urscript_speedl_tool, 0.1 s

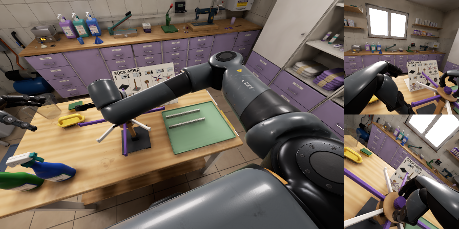R -232 426 357, 0 100 1, -24 -1 97, 41, tips 17 18 123, 26 76 125, 6 76 125, -13 41 66. L -480 332 269, 63 72 30, 27 16 -95, 96, tips 17 13 122, 29 -106 123, 6 -107 125, -18 -107 121. Base. Head -20 52. Camera 710, 0 78 62, 100 0 0

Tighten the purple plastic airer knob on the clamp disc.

speedl(in_tool([0.001, 0.002, -0.089, 0.00, 0.00, 0.00]), a=5) # right
rq_move(120) # right
set_thumb([0.001, -0.051, 0.000]) # right
set_index([0.005, 0.050, 0.000]) # right
set_middle([0.000, 0.051, 0.000]) # right
set_ring([0.000, 0.000, 0.000]) # right
speedl(in_tool([0.000, 0.000, 0.000, 0.00, 0.00, 0.00]), a=5) # left
rq_move(0) # left
set_thumb([0.000, 0.000, 0.000]) # left
set_index([0.000, 0.000, 0.000]) # left
set_middle([0.000, 0.000, 0.000]) # left
set_ring([0.000, 0.000, 0.000]) # left
set_base([0.000, 0.000, 0.00])
set_head([0.00, 0.00])
